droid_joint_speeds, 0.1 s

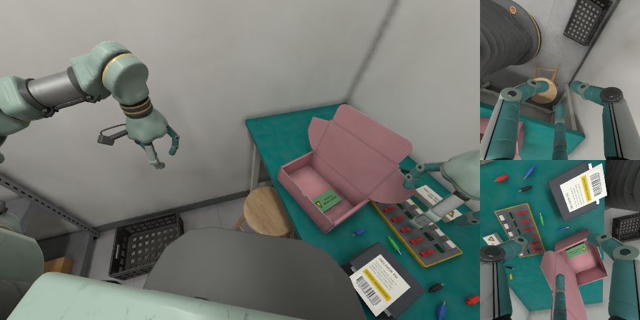R joints 122 75 -103 134 148 -119 28, 321 -339 1033, 1 1 -100, 32 95 1, 95, tips 0 -56 147, 48 28 147, -48 28 147. L joints 92 59 -81 121 -126 122 99, 408 283 989, 0 0 -100, 20 98 0, 41, tips 0 29 146, 25 -14 146, -24 -14 146. Torso joints 344. Base. Head 9 49. Camera 101 12 1375, 64 10 -76, 15 -99 0

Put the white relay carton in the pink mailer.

[-0.12, 0.39, 0.12, -0.58, 0.07, -0.54, -1.30, 0.33, 0.000, 0.000, 0.000, 0.000, 0.000, 0.000, 0.000, 0.000, 0.000, 0.00, 0.00, 0.00, 0.00, 0.00, 0.00, 0.00, 0.71, 0.000, 0.000, 0.000, 0.000, 0.000, 0.000, 0.000, 0.000, 0.000, 0.000, 0.000, 0.000, 0.00, 0.00, 0.00]
